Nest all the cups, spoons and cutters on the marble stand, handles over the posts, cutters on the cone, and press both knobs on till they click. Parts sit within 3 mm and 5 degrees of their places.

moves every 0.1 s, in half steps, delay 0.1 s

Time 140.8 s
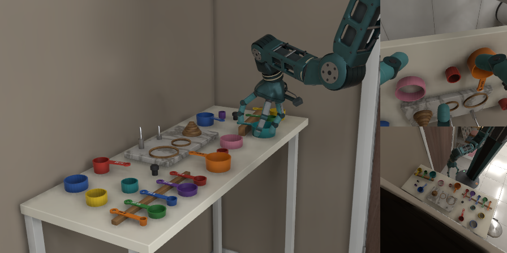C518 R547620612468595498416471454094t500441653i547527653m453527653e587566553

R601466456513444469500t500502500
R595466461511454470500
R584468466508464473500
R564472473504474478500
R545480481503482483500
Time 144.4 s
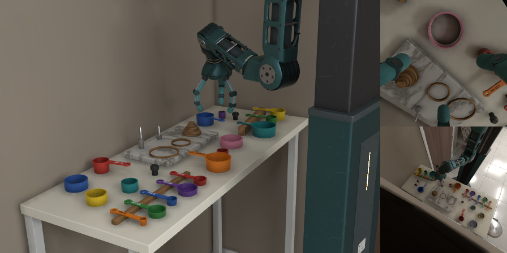C518 R519612644500600499471499404094t500444653i548528652m452528652e553571578

R593528557502496499500
R596528558502496499500
R596526558
R593528557502498499500
R584530551502498499500
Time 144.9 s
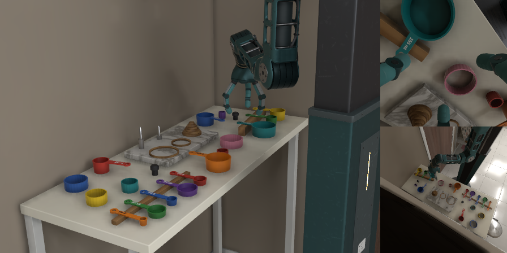C518 R543620659500600499474499404094t500444653i548528652m452528652e553571579

R570534544
R544534528502498499500
R518532512
R504520502
hold
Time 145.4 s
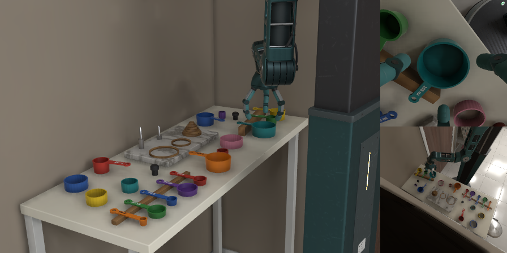C518 R559629669499600499475499403094t500444653i548528652m452528652e554571586

hold
hold
R500514500
R500528500t500502500i499499500m501499500
R500534500t500504500i495497500m505497500
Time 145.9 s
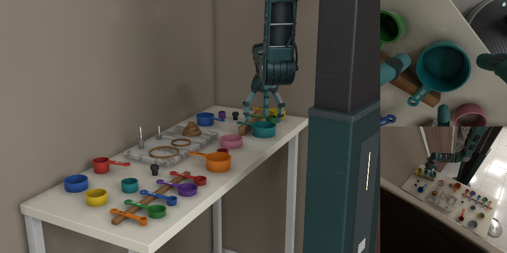C518 R559631669500600500475500403094t500444653i548528652m452528652e554571586

R498530501t500502500i498499500m502499500
R499518498t500505500i496497500m504498500
R499506498t500505500i496498500m504498500
Ri496498500
R500500500t500501500i499499500m501499500
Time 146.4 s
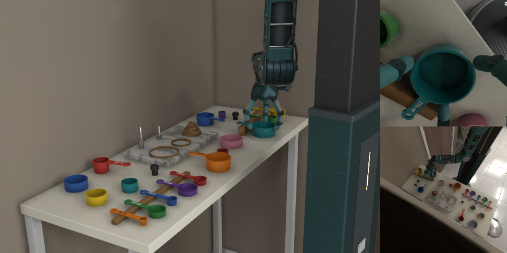C518 R558637669500600499475499403084t500450653i543525652m456525653e554571586

Rt500504499i495497499m505497499
Rt500508499i490494499m510494499
Rt500509498i488493498m512493498
R500496500
R500480500t500508499
R499460498
R487434492
R471416483
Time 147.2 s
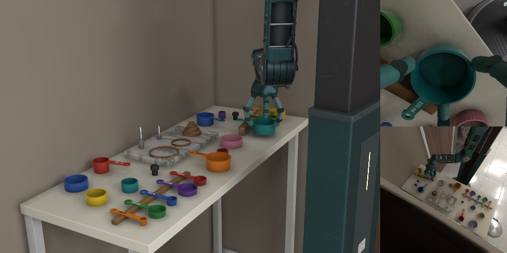C518 R558633669500600500475500403080t500452652i542524652m458524652e554571586

R440424466500502500500
R414446450
R397474440500504500500
R389492436498506501500
R387500435498506501500
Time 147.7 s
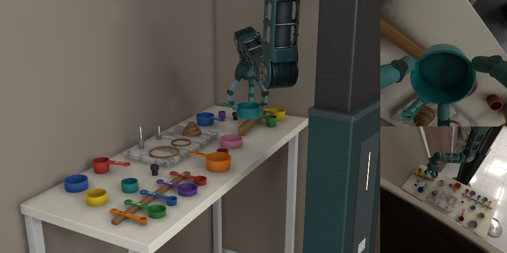C518 R541617659500600501474501404080t500452652i542524652m458524652e554571579

R389500436498506501500
R388500437498506501500
R388502437498506501500
R388502437498508501500
R388500437498508501500
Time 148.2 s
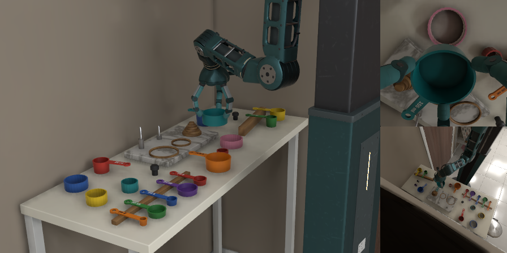C518 R512616641501600501468501405080t500452652i542524652m458524652e552571579

R388500437498506501500
R389500436498506501500
R395500439
R406502446497504502500
R435514462
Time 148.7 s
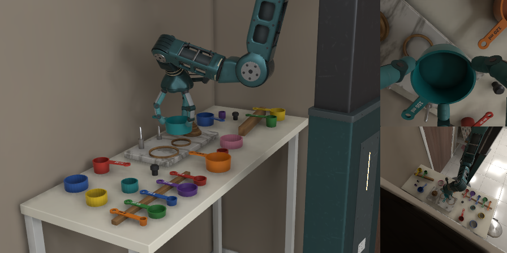C518 R483616624501600501462501407080t500452652i542524652m458524652e537569584

R466524480
R488518494
R497506499
R500500500500500500500
hold
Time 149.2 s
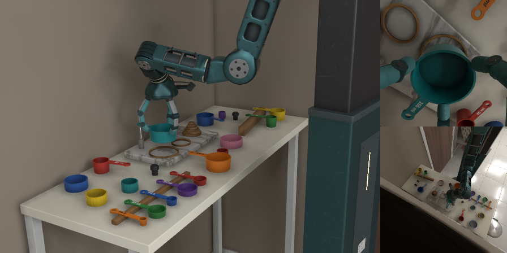C518 R473620619500600500461500408080t500452652i542524652m458524652e530568585

hold
R500508500
R500518500
R500526500
R500530500
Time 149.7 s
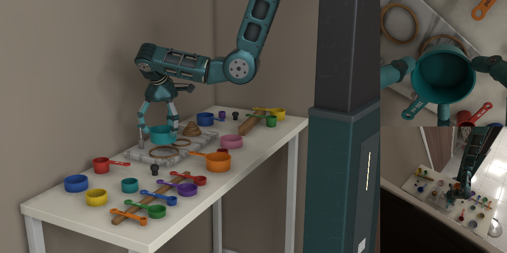C518 R473622619500600500461500408080t500452652i542524652m458524652e530568585

R500530500
R500530500
R500526500
R500522500
R500512500
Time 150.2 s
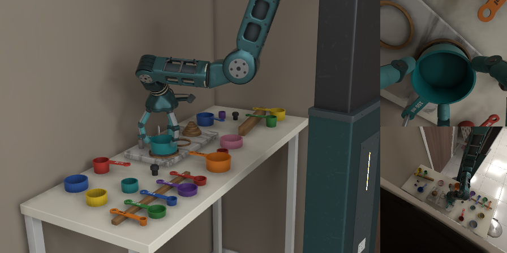C518 R473630619500600500461500408080t500452652i542524652m458524652e530568585

hold
R500500500
hold
Rt500506500i492495499m508495499
Rt500502500i497498500m503498500
Rt500499500i501500500m499500500
Rt500499500i501501500m499501500
Rt500498500i502501500m498501500
Rt500498500i502501500m498501500
Rt500495500i505503500m495503500
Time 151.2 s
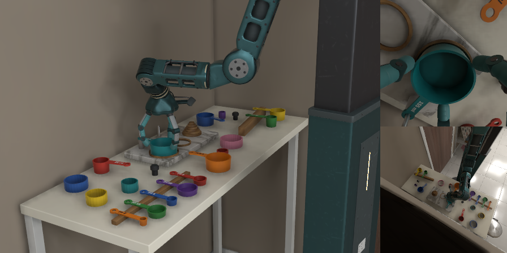C518 R473632619500600500461500408085t500449652i544525652m456526652e530568585

Rt500495500m496502500
hold
hold
R500498500
R500484500
R502466499
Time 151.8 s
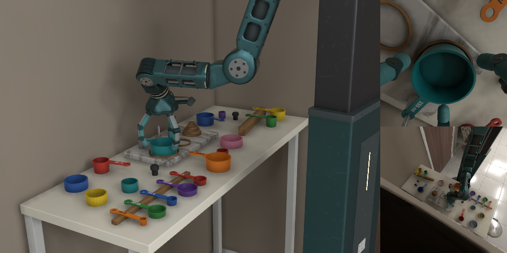C518 R473632619500600500461500408095t500444652i548528652m452528652e530568585

R513444494
R530432484t500503500i497499500m503499500
R560446468500498500500
R586468455t500506500i492496500m508496500
R600486448499498498500t500501500i499500500m501500500
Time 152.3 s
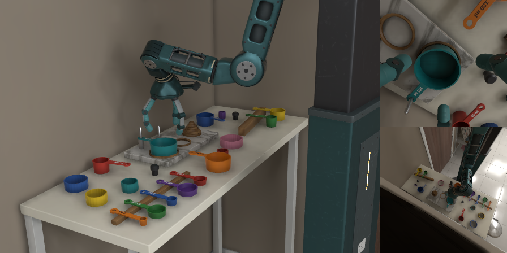C518 R480618615499600500462500408091t500446652i547527652m454527652e537569582

R603498445499496498500t500504500i495497500m505497500
R603506445499496498500t500499500i501501500m499501500
R598516449499496498500t500499500
R578538458t500499500
R554556472
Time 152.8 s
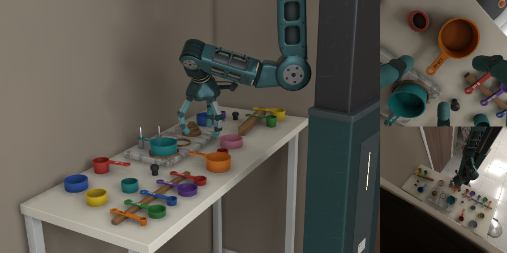C518 R507618601500600500465500406084t500449653i543525652m457525652e565571576

R529556485
R510542493
R499524498
R500508500
hold
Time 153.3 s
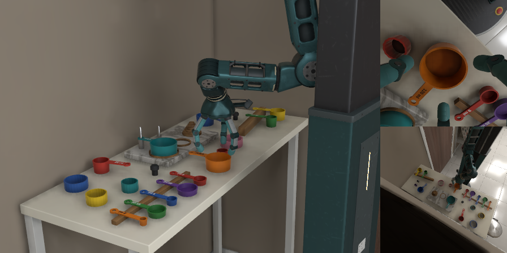C518 R514630597500600500465500406086t500449653i544526652m456525652e574569576

hold
R500514500
R500528500t500502500i498499500m501499500
R498532501t500504500i495497500m505497500
R498530501t500502500i498499500m502499500
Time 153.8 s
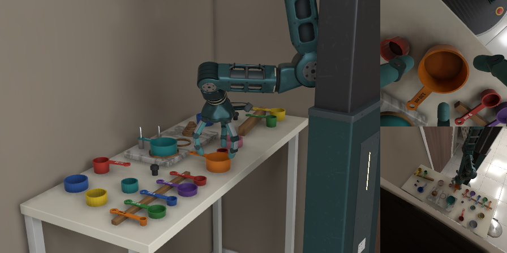C518 R514633597500600500465500406085t500449653i544525652m456525652e573569576

R500518500t500505500i496498500m504498500
Rt500505500i496498500m504498500
Rt500505500
Rt500501500i498499500m502499500
Rt500504499i494497499m506496499
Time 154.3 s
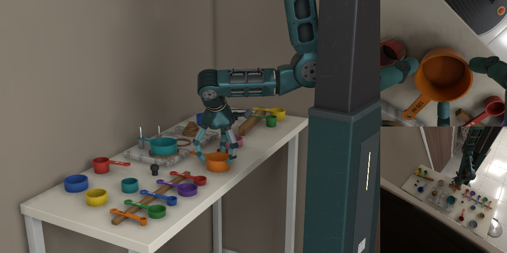C518 R514637597500600500465500406073t500456652i539522652m461522652e573569576

Rt500507499i489494498m511494498
Rt500508498i488493497m512493497
R500496500i489494498
R500480500m511494498
R498458501
R484432509
R467414518
